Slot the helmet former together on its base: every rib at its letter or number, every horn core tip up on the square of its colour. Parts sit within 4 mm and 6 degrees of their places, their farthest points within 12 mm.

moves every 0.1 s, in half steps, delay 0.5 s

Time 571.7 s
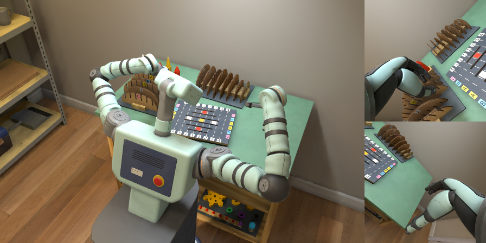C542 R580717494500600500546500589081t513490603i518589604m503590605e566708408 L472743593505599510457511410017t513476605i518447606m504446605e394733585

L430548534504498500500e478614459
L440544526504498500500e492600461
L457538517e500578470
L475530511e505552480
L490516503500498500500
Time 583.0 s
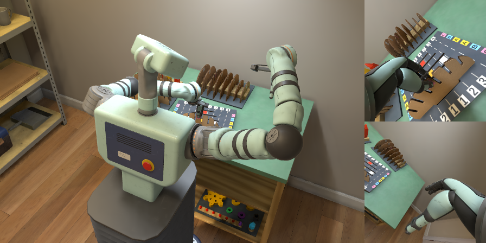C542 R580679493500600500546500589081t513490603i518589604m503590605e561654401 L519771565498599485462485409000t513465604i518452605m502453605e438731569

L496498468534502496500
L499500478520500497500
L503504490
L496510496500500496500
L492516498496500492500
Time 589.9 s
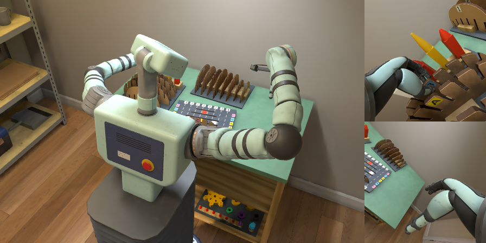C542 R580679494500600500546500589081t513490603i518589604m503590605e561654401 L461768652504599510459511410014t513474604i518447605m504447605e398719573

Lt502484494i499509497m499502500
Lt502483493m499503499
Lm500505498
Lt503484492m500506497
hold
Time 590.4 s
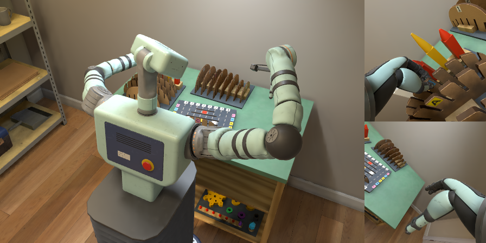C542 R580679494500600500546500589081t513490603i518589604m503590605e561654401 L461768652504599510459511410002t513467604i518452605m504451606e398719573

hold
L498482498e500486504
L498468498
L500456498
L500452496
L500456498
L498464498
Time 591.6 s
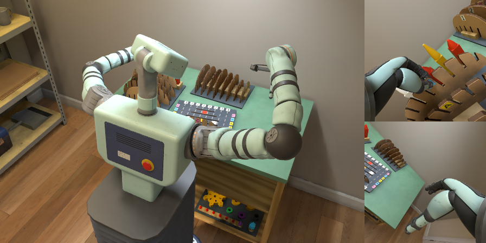C542 R579679494500600500546500589081t513490603i518589604m503590605e561654401 L461757652504599510459511410001t513465604i517451605m502452605e397713574

L500438496
L503414490
L509404485498500502500
L522412469
L535430454496498502500
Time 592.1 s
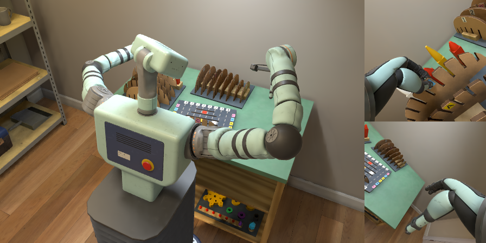C542 R579679494500600500546500589081t513490603i518589604m503590605e561654401 L461754652504599510459511410001t513465604i517451605m502452605e397711574

L548456437494498502500
L559480423494498502500
L563496418494498500500
L563506418492498500500
L563510418492498502500
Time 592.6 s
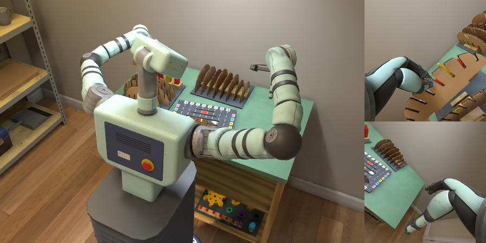C542 R579679494500600500546500589081t513490603i518589604m503590605e561654401 L464734647503600509459510409001t513465604i517451605m502452605e396703575

L563510418492498502500e538492508
L561508418492498502500
L561508418492498502500
L563510418494498502500
L563510418494498502500
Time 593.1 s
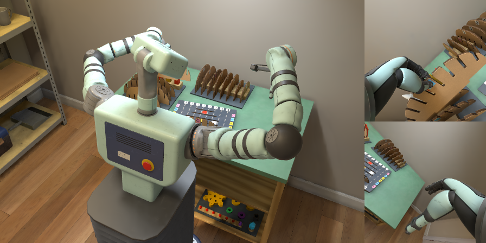C542 R580679494500600500546500589081t513490603i518589604m503590605e561654401 L480731626502600503461504408001t513465604i517451605m502452605e400700576

L561508418492498500500
L561508418492498500500
L561512420492498502500
L559520421494498502500
L552538429494498500500
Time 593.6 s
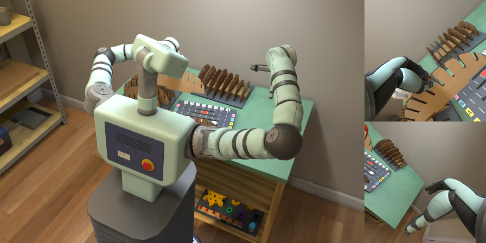C542 R580679494500600500546500589081t513490603i518589604m503590605e561654401 L498735604501600497463498407001t513465604i517451605m502452605e412698578

L546554439494498500500
L531568456
L518576471498500500500
L507564486
L500548494
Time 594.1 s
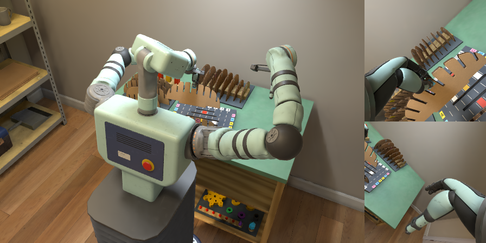C542 R580679493500600500546500589081t513490603i518589604m503590605e561654401 L515740582500600491465492407001t513465604i517451605m502452605e431697577

L496534498
L496522498
L496510500
L498500500
hold
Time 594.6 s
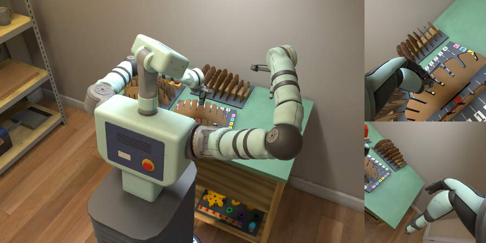C542 R580679494500600500546500589081t513490603i518589604m503590605e561654401 L522760573499599488466489407001t513465604i517451605m502452605e441709574

hold
hold
hold
L496496500
hold
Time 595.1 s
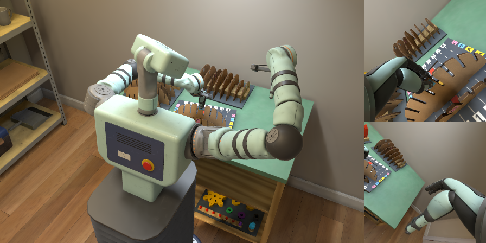C542 R580679493500600500546500589081t513490603i518589604m503590605e561654401 L522764573499599489466489407001t513465604i517451605m502452605e441711574

L496496500
hold
hold
L496502498500500498500
L496508496502502498500
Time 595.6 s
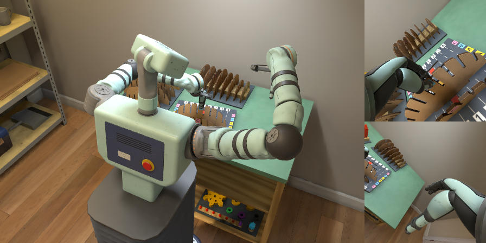C542 R580679493500600500546500589081t513490603i518589604m503590605e561654401 L521764573499599489466489407001t513465604i517451605m502452605e441711574

L498508502502502498500
L500504508
L500500506
hold
hold
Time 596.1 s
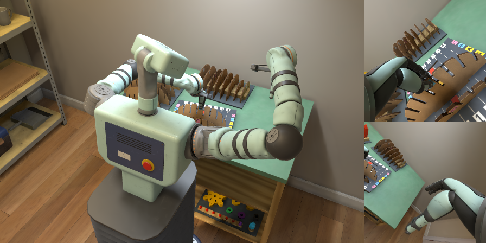C542 R580679493500600500546500589081t513490603i518589604m503590605e561654401 L521765573500599489465489407001t513465604i517451605m502452605e440712574

L495494484516500497500
L492494467530500496500
L492496459536500496500
L494498460534502496500
L500502472522502497500
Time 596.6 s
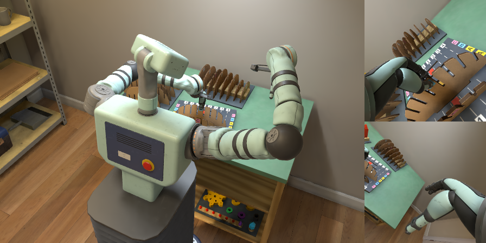C542 R580679494500600500546500589081t513490603i518589604m503590605e561654401 L522766574500599489465490407001t513465603i517451605m502452605e440713574

L503506486508500498500
L496510496500498496500
L490514497496500494500
L488514499496500496500
L490512501498500498500
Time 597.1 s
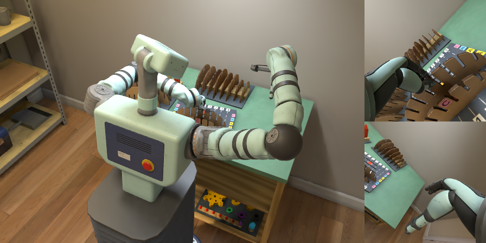C542 R580679493500600500546500589081t513490603i518589604m503590605e561654401 L521766566505598517464518408000t513464603i517451605m502452605e445714572

L494506500498500498500
L496506500
Lt500496499m502501500
Lt501495499m502502500
Li500508497m501502500
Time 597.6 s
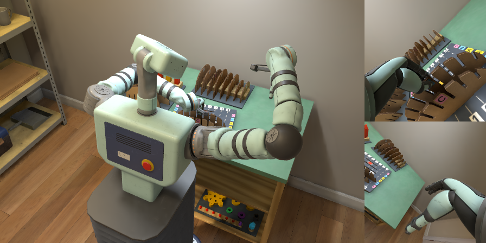C542 R580679493500600500546500589081t513490603i518589604m503590605e561654401 L520768566508598517465519408000t513464603i517451605m502452605e443716572

L498500502t500497499i500502499m499501499
L498496504t500499499i500499500m499500499
Lt500500499i500498500m499499499
Lt500501499i500498500m499498500
Lt500502500i500498500m499497500
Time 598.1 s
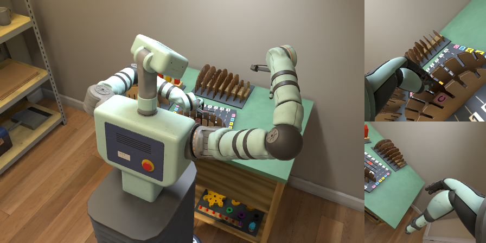C542 R580679493500600500546500589081t513490603i518589604m503590605e561654402 L520768566509598517465519408001t514465604i517452605m504451606e443716572

Lt500504500i500496500m499496500
L498496500m500497500
L498486500t500505501i500499500m501499500
L498466498t499504501
L494452502t499504501
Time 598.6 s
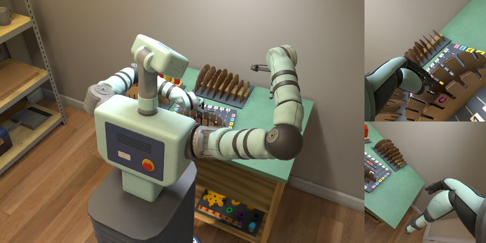C542 R580679494500600500546500589081t513490603i518589604m503590605e561654401 L520768567509598516465518408005t514466603i518449605m502449605e442716573

L483450509i500501500m501500500
L466458524
L445470545498502502500
L428482558
L420490563498502502500
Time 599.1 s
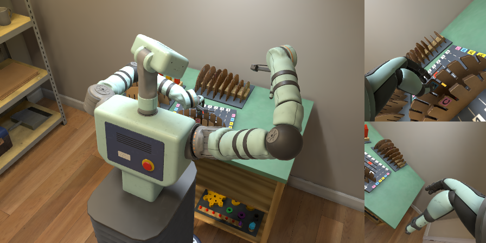C542 R580679493500600500546500589081t513490603i518589604m503590605e561654401 L519762567509598516465518408013t513473604i518446605m503447605e442712573

L418496565498502502500
L418498565498502502500
L420498565498502502500
L420498563498502502500e413480485
L420500563e417476481
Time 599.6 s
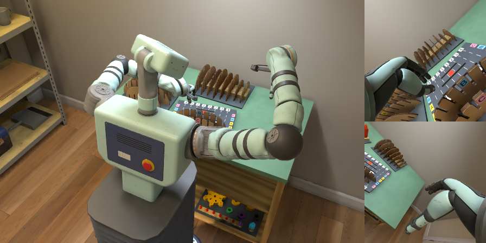C542 R580679494500600500546500589081t513490603i518589604m503590605e561654401 L505755579508599514464516408014t513474605i518447605m503447605e423707578

L420500565500502502500
L420500565498502502500
L420498565498502502500
L420498563498502502500
L420498563
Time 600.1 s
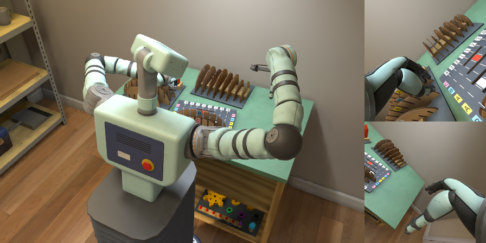C542 R580679494500600500546500589081t513490603i518589604m503590605e561654401 L483756597507599512462514409014t513474605i518447605m503447605e397702575

L424502560500500502500
L435504552500502502500
L447506541
L464510528500500502500
L479512515
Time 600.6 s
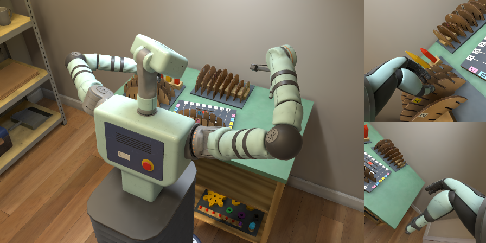C542 R579679494500600500546500589081t513490603i518589604m503590605e561654401 L461756616506599510460512409014t513474605i518447605m503447605e380697567

L492504506500500500500
L498498500
hold
hold
hold
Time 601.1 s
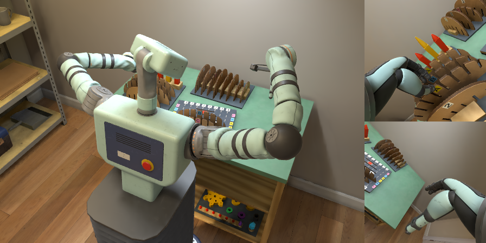C542 R579679494500600500546500589081t513490603i518589604m503590605e561654401 L449759626504599510459510410014t513474605i518447605m503447605e375697564

hold
L502498496
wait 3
L500512498
L500526498e506508504
L498530500
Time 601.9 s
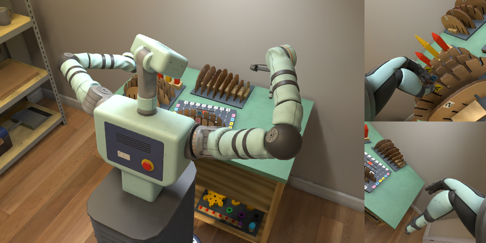C542 R579679494500600500546500589081t513490603i518589604m503590605e561654401 L449759626504599510458511410014t513474605i518447605m503447605e375697564

L498526500
L498514498
L500502498
hold
hold
Lt500494500i500505500m500506500
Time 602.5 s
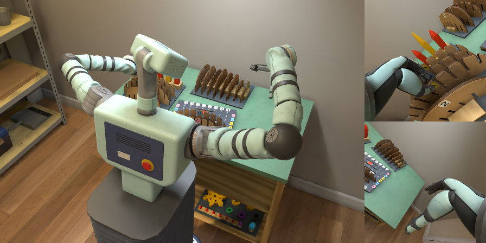C542 R579679494500600500546500589081t513490603i518589604m503590605e561654401 L449764626504599510458510410014t513474605i518447605m503447605e376698565

Lt501490499i500508498
Lt501489499i500508498
Lt501492499i500509497
Lt501490497i500509497
Lt501488495i499509496m500501499
Lt501487495i499509496m500502499
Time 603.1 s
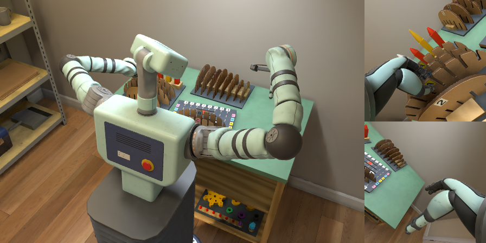C542 R579679494500600500546500589081t513490603i518589604m503590605e561654401 L449767626504599510458510410010t513472605i518449606m503449606e377700565

Lt501485494m500502498
Lt501482492m501503498
Lt502481491
hold
hold
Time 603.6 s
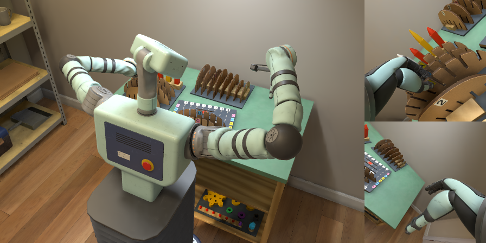C542 R579679494500600500546500589081t513490603i518589604m503590605e561654401 L449767626504599510458510410002t513466604i518453605m503452605e377700565

L500482498
L500466498t501496499m499503500
L500456496t501494498m499504500
L498452496t501491497m499505500
L498456498t502487495m499505499
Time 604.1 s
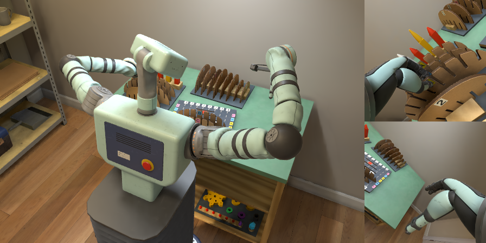C542 R579679494500600500546500589081t513490603i518589604m503590605e561654401 L449767626504599510458510410001t513465604i518452605m504451605e377700565

L500466500t502484494
L500478500t502483493m500504497
hold
hold
hold
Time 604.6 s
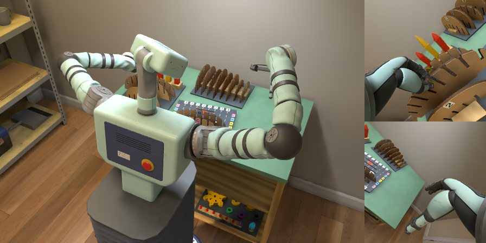C542 R579679494500600500546500589081t513490603i518589604m503590605e561654401 L449758626504599510458511410002t513467604i518454604m503452606e375696564

L502468496
L508438492498500500500
L525422483496498502500
L544420471496496504500
L567438460494496506500
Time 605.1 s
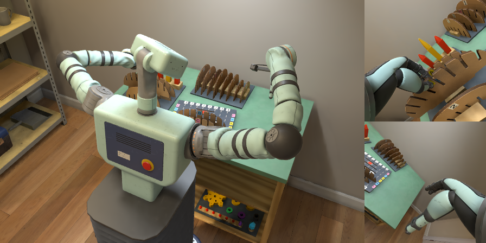C542 R579679494500600500546500589081t513490603i518589604m503590605e561654401 L449755626504599510458510410001t513466604i518453604m502452605e375694564

L581460453490496505500
L589480449490496505500e570490536
L593492448490494505500e582492537
L591496445490494505500e588496533
L591496445490494505500e591496527
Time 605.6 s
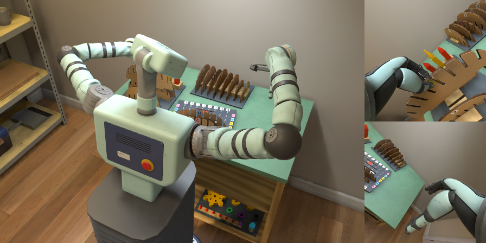C542 R579679493500600500546500589081t513490603i518589604m503590605e561654401 L458737620502600506460506408001t513466604i518453604m502452605e380688566

L591496445490496503500e593488520
L591498445488496503500e599490514
L591496445488494503500
L591498445490494503500
L589502447490496503500
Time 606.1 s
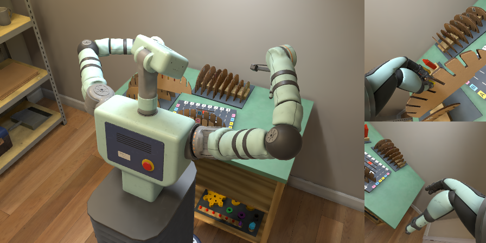C542 R580679494500600500546500589081t513490603i518589604m503590605e561654402 L481735608497600497465496407001t513466604i518453604m502452605e397687574

L585512449490496503500
L575532452492494504500
L563554460492496502500
L542572474494498500500
L521580487
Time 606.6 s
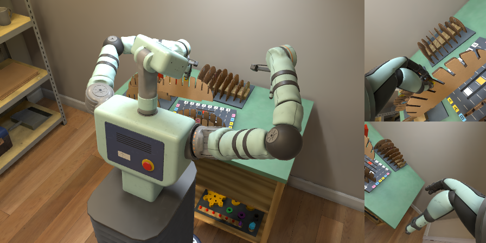C542 R580679494500600500546500589081t513490603i518589604m503590605e561654401 L506736593493599486470484406001t513466604i518453604m502452605e424684577

L506570494
L498554498500500500500
L496538498
L496524500
L496510500
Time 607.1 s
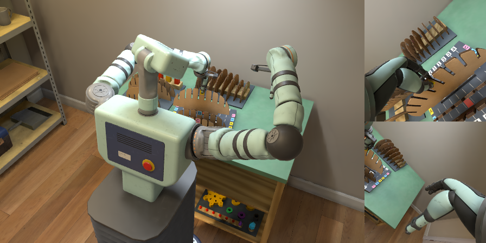C542 R580679493500600500546500589081t513490603i518589604m503590605e561654401 L524752582491597478474477406001t513466604i518453604m502452605e447692573

hold
hold
hold
hold
hold
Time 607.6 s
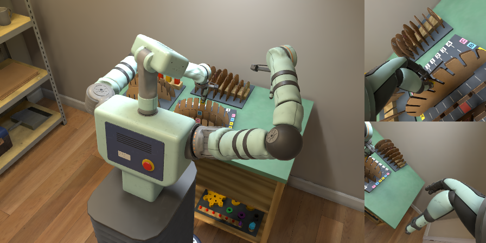C542 R580679493500600500546500589081t513490603i518589604m503590605e561654401 L524763582490597478474476406001t513466604i518453604m502452605e448698573

L496496500
hold
L496496500
hold
hold
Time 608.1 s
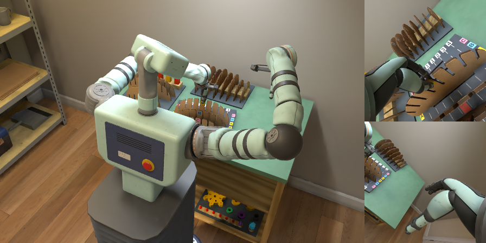C542 R580679494500600500546500589081t513490603i518589604m503590605e561654401 L524763582490597478474476406001t513466604i518453604m502452605e448699573

L498502498496500500500
L498508498494500502500
L500508502
L500502506
L500498506
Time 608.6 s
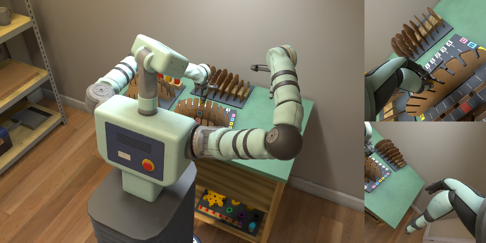C542 R580679494500600500546500589081t513490603i518589604m503590605e561654401 L524763582490597478474476406001t513466604i518453604m502452605e448699573

L498498502
hold
hold
L495496482514500497500
L492494465530500494500
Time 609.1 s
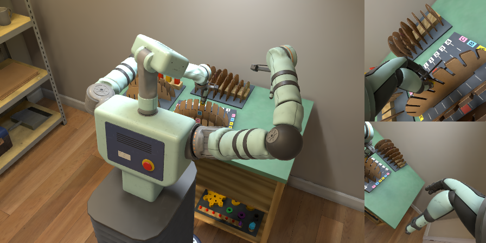C542 R580679494500600500546500589081t513490603i518589604m503590605e561654401 L524765583490596476474474407001t513466604i518453604m502452605e449700572

L493494457536500494500
L494498460534500496500
L500502472522500497500
L503504486
L496510496498500498500
L492516498496500494500
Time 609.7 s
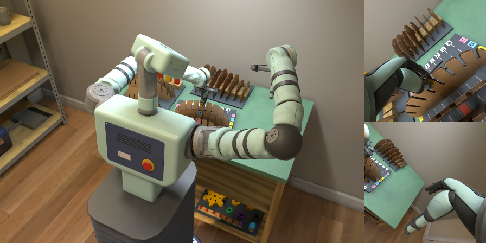C542 R580679494500600500546500589081t513490603i518589604m503590605e561654401 L524764580492599487474485405001t513466604i518453604m502452605e448698572

L490514499
L490510499498500496500
L494506500
Lt501495498m502500500
Lt502491497
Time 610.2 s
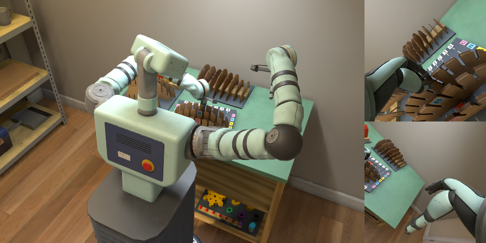C542 R580679493500600500546500589081t513490603i518589604m503590605e561654402 L523765574496600503474502404001t512466604i518453604m502452605e451698572

Lt503488495i499507497
Lt502489496i499505498
L498500502t500496499i500502499
L498496502t499502500i500501500m499500500
Li500499500m499499500
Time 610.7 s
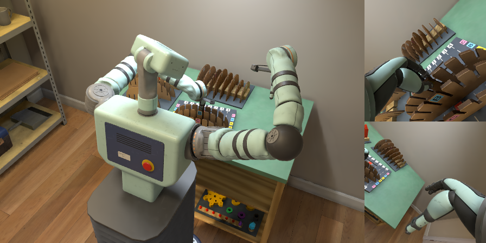C542 R580679493500600500546500589081t513490603i518589604m503590605e561654401 L522767574498600503473502404001t513466604i518453604m503452605e449698572

Lt500502500m499498500
Lt500503500i500498500m500497500
Lt500504500i500497500m500497500
hold
L498486498t500503500
